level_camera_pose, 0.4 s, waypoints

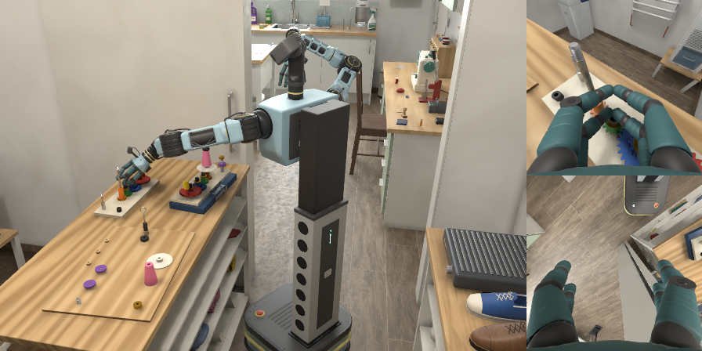R 138 582 2259, 0 100 0, -74 0 -67, 112, tips 19 -66 131, 19 66 131, -19 66 131, -19 -66 131. L -606 883 1802, -74 57 -35, -43 -1 90, 0, tips 19 5 131, 19 -8 130, -19 -9 131, -19 4 129. Base. Camera 979, 0 43 90, 100 1 0
R535645815500600500426500433112t500500500i500500500m500500500r500500500 L349721700426557465457499590000t500500500i500500500m500500500r500500500 B500500500

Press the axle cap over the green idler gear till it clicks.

R535646815 L349725700426557465457500590000t500498499i500504499m500504499r500498499
